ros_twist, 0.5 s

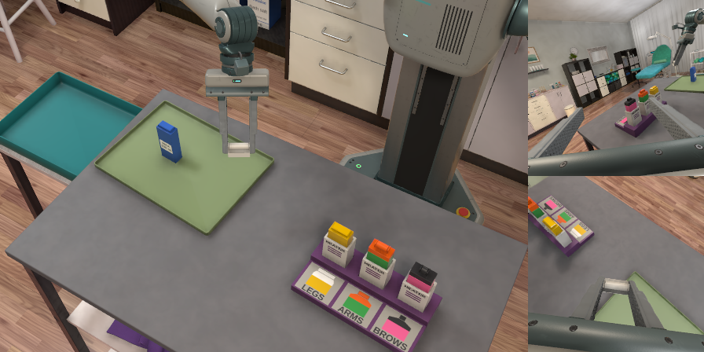R 616 -234 217, 40 24 -88, 53 -85 0, 46. L 488 421 249, 75 -65 -7, -66 -74 -12, 128. Base. Camera 1344 289 1243, -53 -33 -78, -53 85 -1

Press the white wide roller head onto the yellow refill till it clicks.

right_twist: {linear: {x: 0.023, y: 0.228, z: 0.007}, angular: {x: 0.01, y: -0.01, z: -0.59}}
right_gripper: {position: 0.036}
left_twist: {linear: {x: 0.000, y: 0.001, z: -0.001}, angular: {x: 0.00, y: 0.00, z: 0.00}}
left_gripper: {position: 0.128}
cmd_vel: {linear: {x: 0.000, y: 0.000}, angular: {z: 0.000}}
